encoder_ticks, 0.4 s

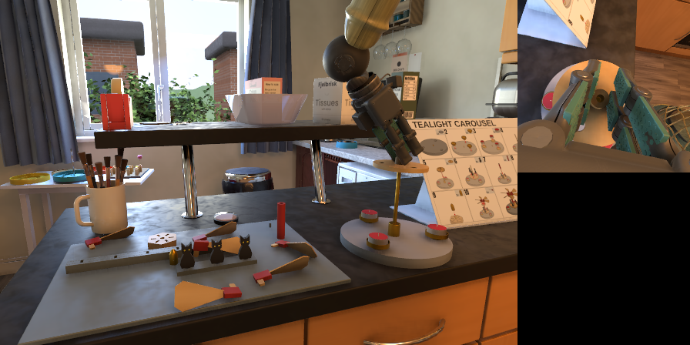R joints 156 21 -28 116 129 59 145, 448 -647 213, -48 -40 -78, -63 77 -1, 20. Torso joints 713. Base. Camera 390 101 311, 47 -86 -21, -88 -48 0
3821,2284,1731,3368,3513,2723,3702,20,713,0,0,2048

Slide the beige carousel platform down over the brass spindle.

3760,2299,1740,3372,3491,2674,3748,0,713,0,0,2048
